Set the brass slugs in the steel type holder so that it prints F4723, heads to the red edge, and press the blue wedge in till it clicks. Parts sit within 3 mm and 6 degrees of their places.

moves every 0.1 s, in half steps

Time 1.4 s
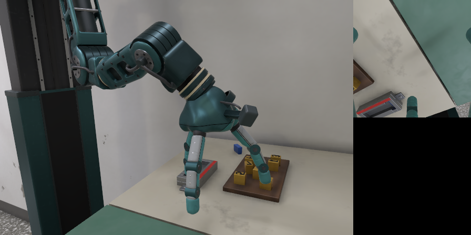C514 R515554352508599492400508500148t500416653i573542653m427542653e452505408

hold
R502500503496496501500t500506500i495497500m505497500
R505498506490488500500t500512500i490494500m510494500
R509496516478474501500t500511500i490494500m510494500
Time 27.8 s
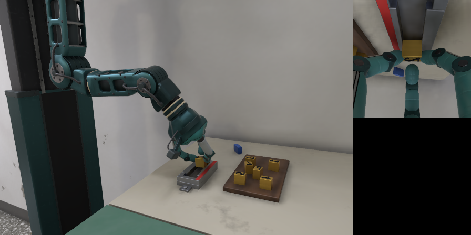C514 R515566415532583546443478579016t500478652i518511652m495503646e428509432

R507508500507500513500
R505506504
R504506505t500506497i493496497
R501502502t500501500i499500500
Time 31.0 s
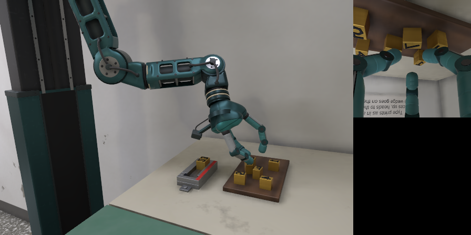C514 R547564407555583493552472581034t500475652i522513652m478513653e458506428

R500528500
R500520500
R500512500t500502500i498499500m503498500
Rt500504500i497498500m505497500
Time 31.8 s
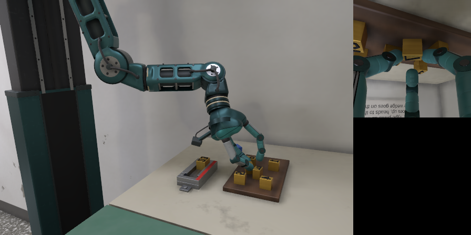C514 R547568407555583493552472581025t500477652i520512652m485509652e459506428

Rt500511495i485491493m512493493
R500498500
R498492501t500512495
R496484501500498500500
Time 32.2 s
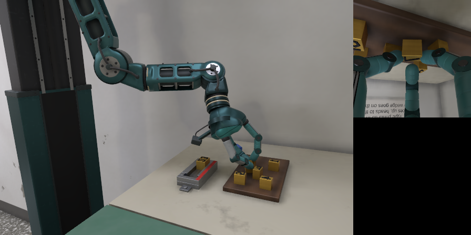C514 R547567407555583493552472581016t500478652i519511652m495503646e459506428

R484474502499484498500
R467468502495468496500
R445472503491448494500
R431480503488432494500
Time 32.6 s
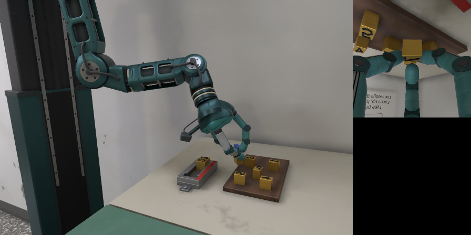C514 R538561408557582507524475594015t500479652i519511652m496503645e446508428

R425488505488428494500
R430492506488430494500
R439494504488436494500
R446498504491442494500
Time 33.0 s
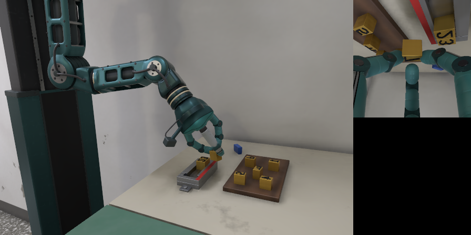C514 R523559410552581529474483595015t500479652i519511652m496503645e427509431

R451500503492448496500
R455504503492454496500
R462510502492462496500
R472516503495472496500
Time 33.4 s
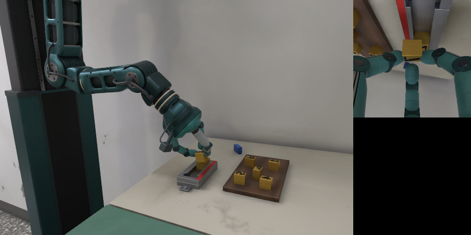C514 R514561411544581539445490583015t500479652i519511652m496503645e422508436

R484516502497484500500
R493514500498492501500
R497508500
hold
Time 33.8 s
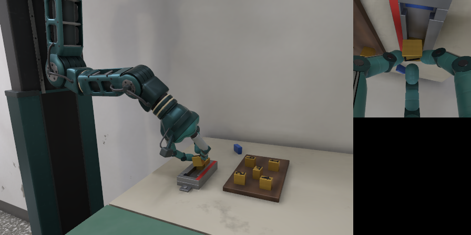C514 R512563411541581541440490579015t500479652i519511652m496503645e422508437

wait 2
R501504502
R504506505
R504508505500498500500
R500508503
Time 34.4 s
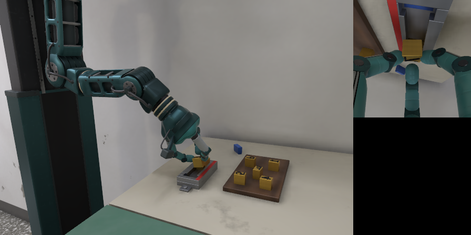C514 R513564412541581541440490579015t500479652i519511652m496503645e423508436

R497506502
R497504502502500503500
R500502500507500513500
R505502496510500520500
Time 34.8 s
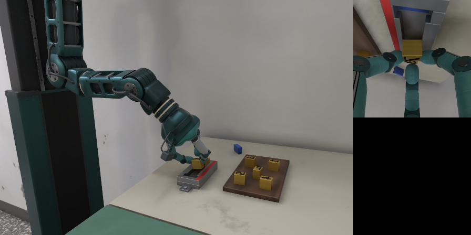C514 R512565412538582543440486579015t500479652i519511652m496503645e424508435

R509506496511500522500
R508508497510500517500
R506508498507500513500
R506506501
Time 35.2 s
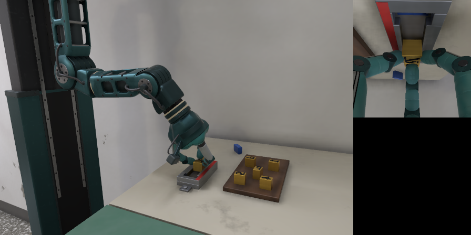C514 R514567412527583549443473577015t500479652i519511652m496503645e432509431

R504506505501500502500t500506498i493495497
Rt500501500i499500500
R500500500t500499500i501500500m499500500
Rt500499499i501501499m498501500
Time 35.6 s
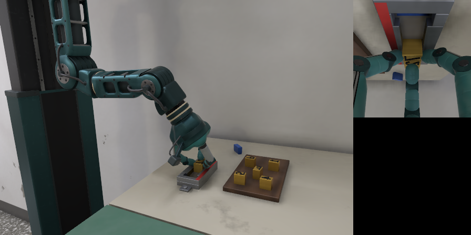C514 R514568412526583550443472577017t500477652i520512652m496503645e432509430

Rt500498499i501501499m497502500
Rt500498500i502501500
Rt500497500i502501500m497502501
R500496500t500499500m497502501
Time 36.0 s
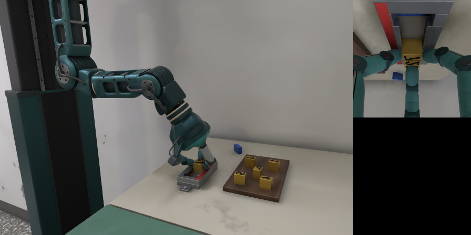C514 R514568412526583550443472577023t500475652i522513652m493504646e432509430

R500488500t500499500m490506504
R502480499504506499500m488507505
R504470495512518499500t500499501i500500501m489506505
R507470493523532501500m493504503
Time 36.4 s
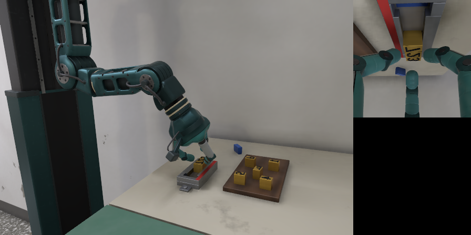C514 R515564412530581551448469579033t500474652i523513652m481511650e432509430

R512480489534546500500m496502502
R515490487543556501500
R515496487546562502500m498501501
R518496487546564502500i501500500
